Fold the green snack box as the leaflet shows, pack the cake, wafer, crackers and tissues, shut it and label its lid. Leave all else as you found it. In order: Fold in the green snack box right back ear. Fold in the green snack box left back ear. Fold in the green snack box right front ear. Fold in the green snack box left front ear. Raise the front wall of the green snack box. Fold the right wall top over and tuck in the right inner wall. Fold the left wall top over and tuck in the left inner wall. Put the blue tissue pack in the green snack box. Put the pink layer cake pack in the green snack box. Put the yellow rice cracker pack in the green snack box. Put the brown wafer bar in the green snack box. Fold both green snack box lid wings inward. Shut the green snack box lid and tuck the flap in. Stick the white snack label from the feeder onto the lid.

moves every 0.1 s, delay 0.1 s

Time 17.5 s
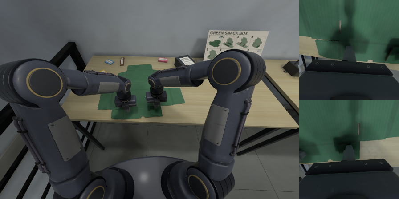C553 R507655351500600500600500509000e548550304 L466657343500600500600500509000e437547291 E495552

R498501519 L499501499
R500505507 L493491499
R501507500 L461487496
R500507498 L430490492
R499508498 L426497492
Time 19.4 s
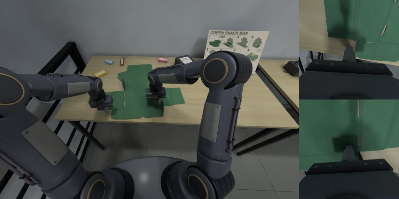C553 R507657357501600500600499508000e547553308 L434656340500600500600500508000e423546283 E495552

L501505499
L504502500
L507501501
L510501501
L511500501
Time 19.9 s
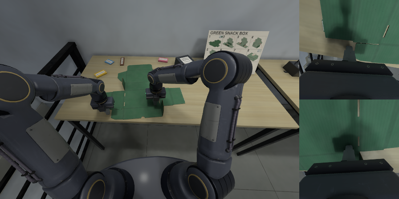C553 R507657357501600500600499508000e547553308 L436658340499600500600501509000e423546284 E495552

L508497500
L504493500
L505487500
L507482500
L514479501
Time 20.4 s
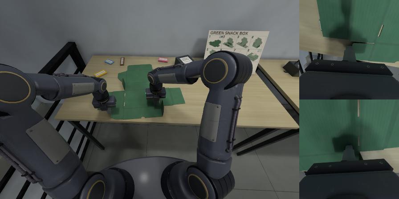C553 R507657357501600500600499508000e547553308 L438654340499600500600501509000e424545282 E495552

L522477502
L534478503
L543486503
L548501504
L539511504
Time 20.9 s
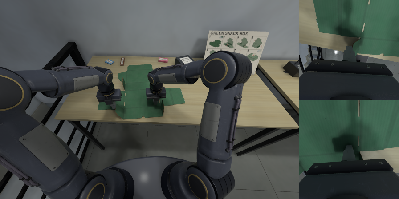C553 R507657357501600500600499509000e547553308 L453644341499600500600501508000e430543282 E495552

L532516503
L525521502
L515526500
L508526500
L503517499
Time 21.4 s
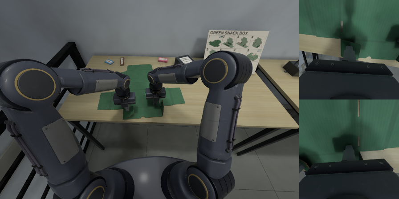C553 R507657357500600500600500508000e547553308 L466655343500600500600501509000e437547290 E495552

R500500499500500500500 L500500500500500500510
L500502499500500500505
hold
R500500499
hold
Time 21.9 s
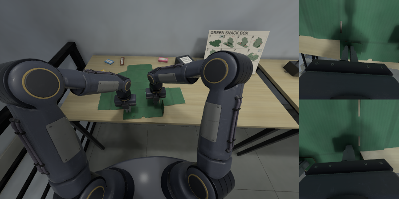C553 R507657356501600500600499508000e547552307 L466655342500600500600500509004e437547290 E495552

hold
R500505499
R500510499 L500497499
R500511499 L500485499
L500470500500500500540
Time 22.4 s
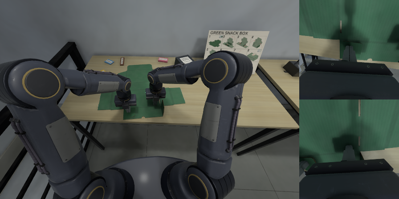C553 R507657357500600501600500509000e547553308 L466654342500600500600500509000e436546289 E495552

L498456503500501500540
R500509498 L495452507500504500540
R500498493 L489466517500521500540
R498487487500497500540 L484482529500539500540
R486483483501482500540 L481491535499546500540
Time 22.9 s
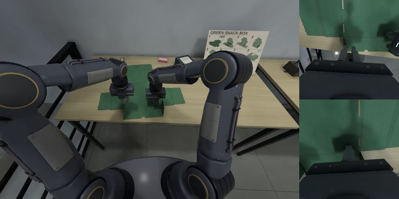C553 R507657355501600500600499509000e547552307 L464635346500600500600500494023e432543282 E495552

R474487481502466499540 L483495538500547501540
R467494480502458498540 L488499546500545500540
R463496480502455498540 L494501554500544500540
R463497481501455498533 L500504559500543500530
R464496481501455499500 L504505560501542500500
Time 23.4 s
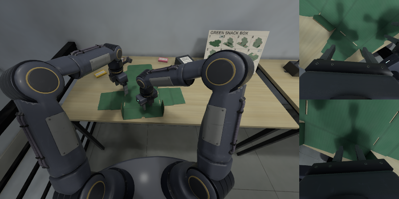C553 R491651345502600504571496571052e543550304 L457633373500600499554499416102e432560305 E495552

R464497481502456499500 L504505549501534500500
R464497481502456499500 L504503537501526500500
R468502483502462499500 L503501521501515500500
R477508488501472499500 L501500507501505501500
R487507492501484500500 L501499500
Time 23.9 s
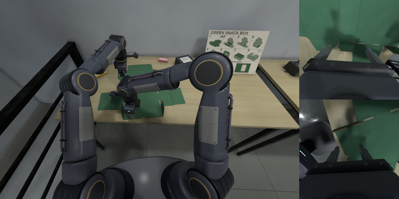C553 R474651336500600507506493600064e537553306 L458635393500600499509499400110e439575318 E495552

hold
hold
hold
hold
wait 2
R502500500 L500499498
